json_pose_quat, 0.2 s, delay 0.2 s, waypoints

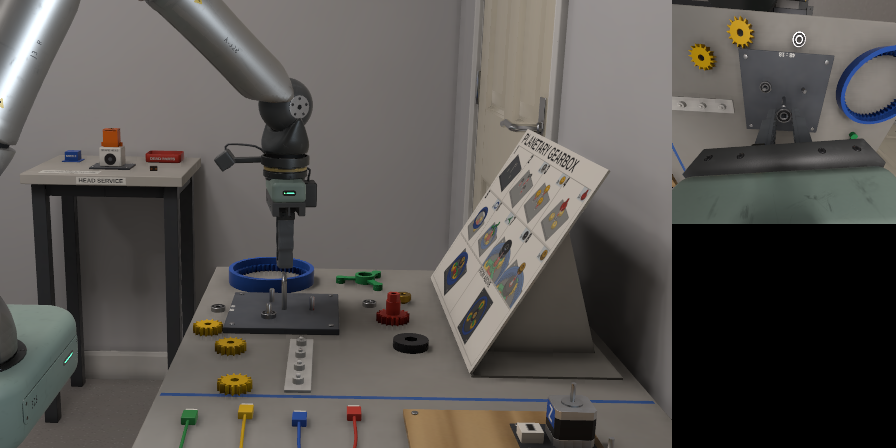R 427 244 91, 0 0 -100, -15 99 0, 20. Base. Camera 480 -973 422, 2 97 -22, 100 -1 2
{"arm": {"position": [0.427, 0.244, 0.091], "rotation": [0.000, -0.074, 0.997, -0.002], "gripper": 0.020}, "base": [0.000, 0.000, 0.000]}

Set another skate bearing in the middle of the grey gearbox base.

{"arm": {"position": [0.427, 0.244, 0.081], "rotation": [-0.001, -0.070, 0.998, -0.001], "gripper": 0.000}}
